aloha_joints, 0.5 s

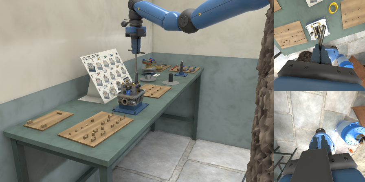R joints 53 -1 111 0 -110 1, 284 -488 96, 0 0 -100, -81 -58 0, 16. L joints -3 61 48 0 -110 170, 728 185 315, 0 0 -100, -22 -97 0, 8. Torso joints 724. Base. Camera -104 1084 484, 65 -70 -30, -74 -68 0
[-0.046, 1.070, 0.846, 0.003, -1.912, 2.962, 0.08, 0.930, -0.019, 1.943, 0.001, -1.927, 0.018, 0.17, 0.724, 0.000, 0.000, 0.000]

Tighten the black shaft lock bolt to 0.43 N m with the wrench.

[-0.047, 1.074, 0.842, 0.001, -1.915, 2.130, 0.00, 0.930, -0.020, 1.944, 0.001, -1.927, 0.017, 0.16, 0.724, 0.000, 0.000, 0.000]
